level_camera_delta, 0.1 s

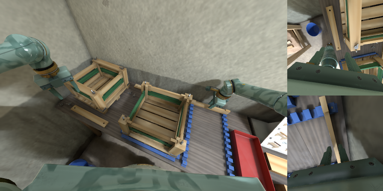R 480 574 382, 3 100 8, 39 -8 92, 23. L -362 351 306, 0 100 0, 79 0 62, 66. Base. Camera 1432, 0 77 64, 100 0 0

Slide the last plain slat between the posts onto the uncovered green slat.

R500520499500500500500 L500500500 B500500500
